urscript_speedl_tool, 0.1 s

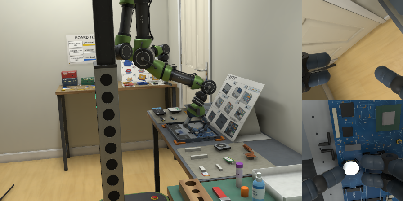R 210 509 1610, 5 100 0, 98 -5 18, 17, tips 0 -17 129, 12 17 131, -12 17 131. L 138 353 2279, 45 82 36, -45 55 -70, 51, tips 0 35 131, 12 -33 132, -12 -33 132. Base. Camera 1327, -1 20 98, 100 4 0

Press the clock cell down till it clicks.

speedl(in_tool([0.010, 0.039, -0.007, -0.62, 0.00, 0.01]), a=5) # right
rq_move(220) # right
set_thumb([0.000, 0.002, 0.010]) # right
set_index([0.000, 0.000, 0.000]) # right
set_middle([0.000, 0.000, 0.000]) # right
speedl(in_tool([0.000, 0.000, 0.000, 0.00, 0.00, 0.00]), a=5) # left
rq_move(152) # left
set_thumb([0.000, 0.000, 0.000]) # left
set_index([0.000, 0.000, 0.000]) # left
set_middle([0.000, 0.000, 0.000]) # left
set_base([0.000, 0.000, 0.00])
